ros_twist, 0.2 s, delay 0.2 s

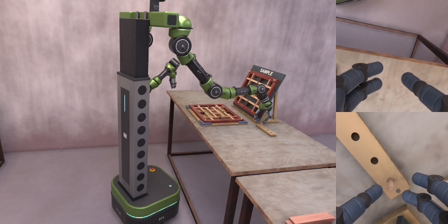R 669 -503 48, -1 6 -100, -60 80 5, 30, tips 0 -21 146, 12 34 147, -12 19 146. L 440 285 145, 14 3 -99, 28 96 7, 23, tips 0 21 145, 12 -20 147, -12 -19 146. Base. Camera -869 -1398 677, 57 75 -34, 81 -59 5

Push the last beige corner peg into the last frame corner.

right_twist: {linear: {x: -0.001, y: 0.001, z: -0.016}, angular: {x: 0.00, y: 0.00, z: 0.00}}
right_gripper: {position: 0.030}
right_thumb: {thumb_x: 0.000, thumb_y: 0.000, thumb_z: 0.000}
right_index: {index_x: 0.000, index_y: 0.000, index_z: 0.000}
right_middle: {middle_x: 0.000, middle_y: 0.000, middle_z: 0.000}
left_twist: {linear: {x: 0.000, y: 0.000, z: 0.000}, angular: {x: 0.00, y: 0.00, z: 0.00}}
left_gripper: {position: 0.023}
left_thumb: {thumb_x: 0.000, thumb_y: 0.000, thumb_z: 0.000}
left_index: {index_x: 0.000, index_y: 0.000, index_z: 0.000}
left_middle: {middle_x: 0.000, middle_y: 0.000, middle_z: 0.000}
cmd_vel: {linear: {x: 0.000, y: 0.000}, angular: {z: 0.00}}
